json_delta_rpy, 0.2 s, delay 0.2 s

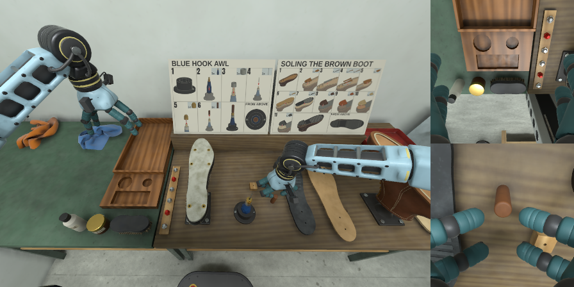R 414 -211 45, 0 0 -100, -19 98 0, 26, tips 19 -22 109, 19 21 109, -19 21 109, -19 -21 109. L 497 313 286, 0 0 -100, 0 -100 0, 112, tips 19 66 131, 19 -66 131, -19 -66 131, -19 66 131. Base. Camera 133 2 625, 67 1 -74, 2 -100 0

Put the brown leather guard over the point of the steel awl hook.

{"right": {"position": {"x": 0.0, "y": -0.2, "z": -6.6}}}
